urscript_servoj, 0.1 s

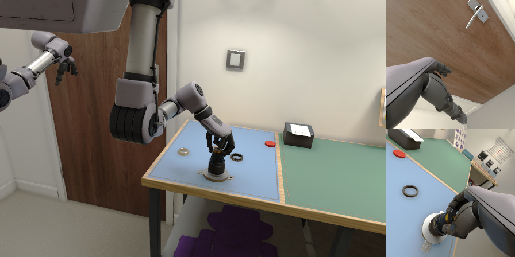R joints -24 -1 109 -38 -85 93, 256 -372 102, 1 0 -100, 0 -100 0, 31, tips 13 22 125, 22 66 125, 5 70 126, -12 43 55, -28 40 50. L joints -13 8 128 -11 -68 2, 420 353 252, 17 30 -94, -98 -2 -18, 96, tips 15 12 123, 26 -105 124, 5 -106 125, -16 -106 122, -40 -102 103. Torso joints 699. Base. Camera -575 -470 544, 89 21 -40, 25 -97 5
servoj([-0.4142, -0.0211, 1.9029, -0.6702, -1.4917, 1.6171]) # right
rq_move(173) # right
set_thumb([0.013, 0.022, 0.125]) # right
set_index([0.022, 0.066, 0.125]) # right
set_middle([0.005, 0.070, 0.126]) # right
set_ring([-0.012, 0.043, 0.055]) # right
set_little([-0.028, 0.040, 0.050]) # right
servoj([-0.2278, 0.1408, 2.2258, -0.1976, -1.1860, 0.0296]) # left
rq_move(0) # left
set_thumb([0.015, 0.012, 0.123]) # left
set_index([0.026, -0.105, 0.124]) # left
set_middle([0.005, -0.106, 0.125]) # left
set_ring([-0.016, -0.106, 0.122]) # left
set_little([-0.040, -0.102, 0.103]) # left
set_torso([0.699])
set_base([0.000, 0.000, 0.0000])

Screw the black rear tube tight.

servoj([-0.4110, -0.0213, 1.8999, -0.6671, -1.5097, 1.6238]) # right
rq_move(171) # right
set_thumb([0.014, 0.022, 0.124]) # right
set_index([0.022, 0.067, 0.125]) # right
set_middle([0.005, 0.071, 0.125]) # right
set_ring([-0.012, 0.042, 0.056]) # right
set_little([-0.027, 0.040, 0.051]) # right
servoj([-0.2288, 0.1419, 2.2264, -0.1973, -1.1859, 0.0303]) # left
